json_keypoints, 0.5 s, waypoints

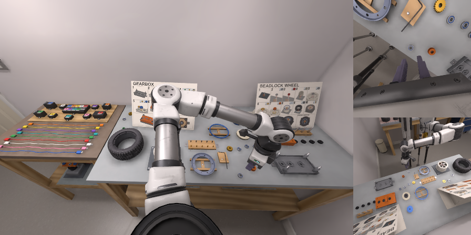R 522 -317 114, 1 -1 -100, 76 -65 1, 26. Base. Head 0 42. Camera 254 0 627, 74 0 -67, 0 -100 0
{"arm": {"points": [520.8, -316.3, 233.5, 504.2, -302.5, 113.3, 538.9, -332.3, 113.8]}, "base": [0.0, 0.0, 0.000], "head": [0.001, 0.731]}

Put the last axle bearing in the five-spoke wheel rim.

{"arm": {"points": [520.8, -313.0, 187.0, 498.4, -294.2, 66.7, 544.6, -333.8, 67.3]}, "base": [0.0, 0.1, 0.000]}
